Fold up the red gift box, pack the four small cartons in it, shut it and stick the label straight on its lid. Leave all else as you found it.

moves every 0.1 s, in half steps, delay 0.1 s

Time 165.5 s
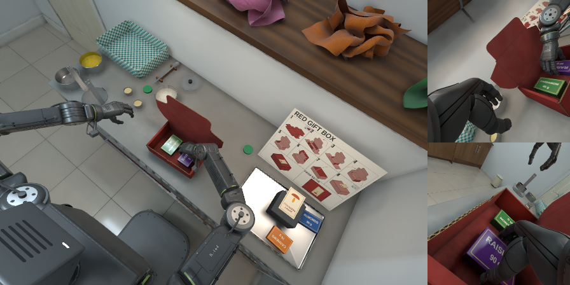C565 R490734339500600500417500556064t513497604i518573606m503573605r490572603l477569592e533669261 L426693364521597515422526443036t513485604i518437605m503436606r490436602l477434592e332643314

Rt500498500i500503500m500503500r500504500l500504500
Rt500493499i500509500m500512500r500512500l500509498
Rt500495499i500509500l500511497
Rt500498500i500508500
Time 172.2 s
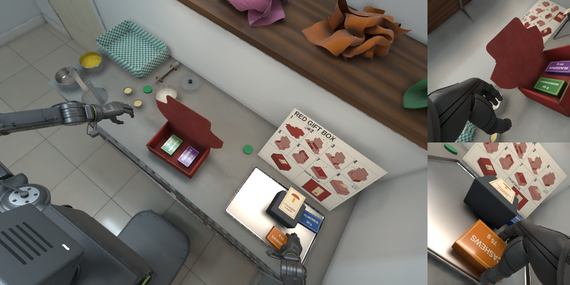C565 R595734244500600500567500574068t513499605i517579607m503579605r489581603l477581589e549649172 L427693364521597516422526443036t513485604i518437605m503436606r490436602l477434592e332643314

Rt500503500i500508498m500495500r500496500l500498501
Rm500495500r500496500l500497501
Rt500503500m500495500l500497501
Rt500501500i500502499m500499500
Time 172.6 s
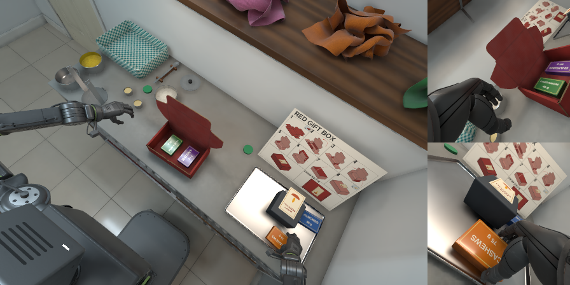C565 R595734244500600500567500574068t513500605i518586605m503575605r490577603l477578590e549649172 L427693364521597516422526443036t513485604i518437605m503436606r490436602l477434592e332643314

Rt500507501i500497501m500499500
Rt500513501i500494502m500498500
Rt500515501i500493502m500496500
Rm501494499r500498500
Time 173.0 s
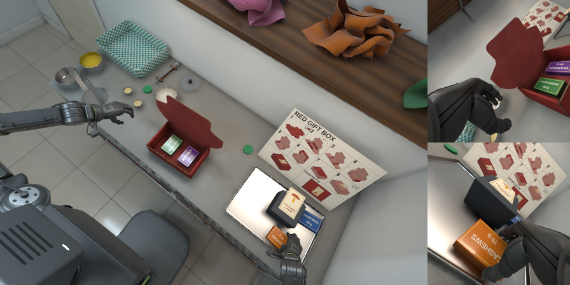C565 R595734244500600500567500574063t513504606i517581607m503577606r489577603l477578590e548649172 L427693364521597516422526443036t513485604i518437605m503436606r490436602l477434592e332643314

R500496500t499510500m501493499r500498500
R498480501m501492499r500497500
R497460499
R497430499
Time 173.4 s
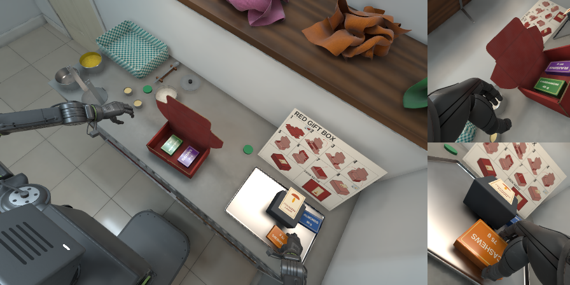C565 R595732244500600500567500574062t513504606i518580607m503577605r489577602l477578590e548648171 L427693364521597515422526443036t513485604i518437605m503436606r490436602l477434592e332643314

R499404498
R497388499
R497390499
R497420499
